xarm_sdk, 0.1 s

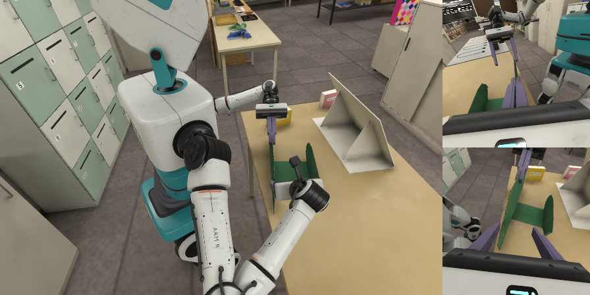R 312 -257 134, 36 65 -67, 88 -48 1, 90. L 392 -84 169, -55 -72 -42, -79 61 -1, 1. Base. Camera -99 -632 776, 33 69 -65, 85 -51 -11
right.set_servo_cartesian([312.2, -256.7, 133.6, 178.9, -47.7, 62.3])
right.set_gripper_position(596)
left.set_servo_cartesian([392.3, -84.1, 168.6, -178.8, -65.1, -128.7])
left.set_gripper_position(9)
base.move(0.0, 0.0, 0.0)

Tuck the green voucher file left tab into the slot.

right.set_servo_cartesian([319.7, -248.7, 112.7, 179.7, -48.0, 59.0])
left.set_servo_cartesian([392.9, -84.0, 166.7, -178.9, -64.7, -128.6])
left.set_gripper_position(0)
